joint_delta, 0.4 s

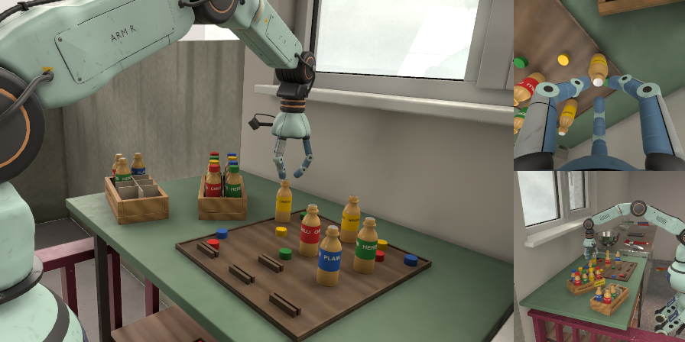R joints -8 48 58 -1 66 -2, 630 92 139, 0 0 -100, 98 18 0, 30, tips 0 -23 146, 20 11 146, -20 11 146. Torso joints 272. Base. Camera -105 -475 382, 71 65 -26, 68 -73 6

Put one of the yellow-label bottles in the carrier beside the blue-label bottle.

R501508515500477502491t500505500i495497500m503498500 B500500500
